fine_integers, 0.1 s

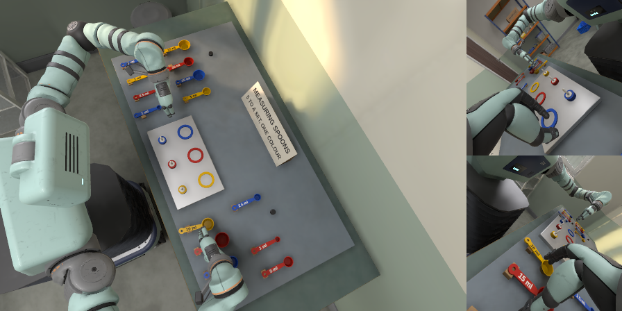R 451 -292 64, 0 0 -100, 0 100 0, 81, tips 13 -10 103, 18 89 104, 4 89 105. L 501 161 97, -1 -7 -100, 0 100 -7, 10, tips 13 -23 105, 13 -56 106, 5 -36 62. Base. Camera 477 -267 898, 19 24 -95, 90 -42 8
45117,-29222,6420,-40,-31400,6,8060,1264,-1023,10324,1769,8883,10433,356,8925,10503,50064,16146,9699,-71,-31257,1076,987,1261,-2346,10458,1251,-5575,10578,503,-3611,6210,0,0,0

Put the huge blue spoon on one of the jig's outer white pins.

45133,-29255,6404,-38,-31397,2,8060,1269,-1026,10326,1776,8898,10441,363,8948,10500,53567,20195,9672,-71,-31323,662,981,1269,-2339,10459,1247,-5475,10576,477,-3605,6193,-16,1,0
